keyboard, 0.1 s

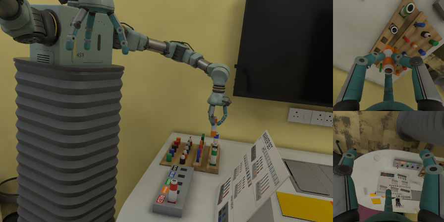R -191 17 795, 0 100 0, 52 0 85, 142, tips 0 -82 147, 71 41 147, -71 41 147. L 266 338 1380, 0 100 0, -58 0 -82, 19, tips 0 15 146, 15 -9 146, -17 -10 146. Base. Camera 534, 2 21 98, 100 -9 0

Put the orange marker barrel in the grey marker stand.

L> a10 f4 s22 x15
